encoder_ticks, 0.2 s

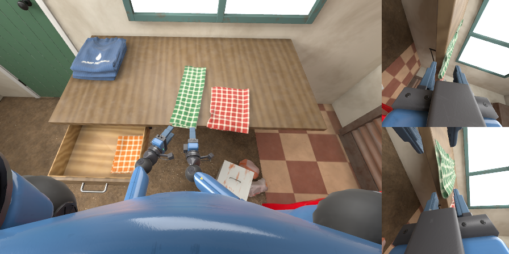R joints -49 -7 78 -95 -45 18, 483 12 811, 98 6 -17, 17 -1 98, 40. L joints 1 -19 91 102 -27 -15, 481 125 816, 88 -43 -20, 21 -1 98, 44. Torso joints 688. Base. Camera 95 3 1595, 47 2 -88, 4 -100 0
1488,1968,2939,971,1538,2251,40,2062,1828,3079,3210,1738,1881,44,688,0,0,2048

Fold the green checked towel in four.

1508,1985,2917,959,1556,2258,40,2039,1850,3056,3227,1760,1870,44,688,0,0,2048
